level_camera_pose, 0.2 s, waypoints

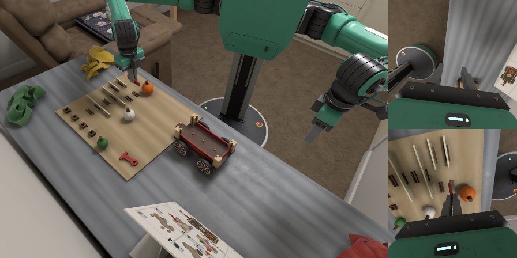R -215 624 763, 1 100 -1, 64 1 77, 4. L 376 494 402, -2 100 0, -66 -1 -75, 46. Camera 724, 5 78 63, 100 -6 0
R446656441501600499564501577004 L594623350498600500434499425046

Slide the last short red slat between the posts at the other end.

R452648435500600499551501586000
